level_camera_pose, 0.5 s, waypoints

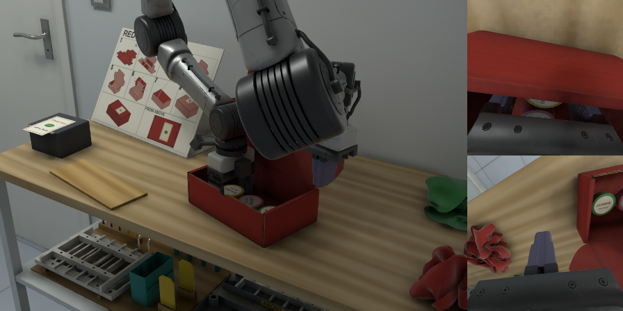R 160 449 889, 0 100 -1, -66 0 75, 0. L -6 599 1108, 0 100 0, 75 0 66, 72. Base. Camera 1472, 0 42 91, 100 0 0
R540612472500600499434500575000 L499650527500600500575500566072 B500500500

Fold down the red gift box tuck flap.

R544601480477596514440474575000 L499635527500600497562503578032
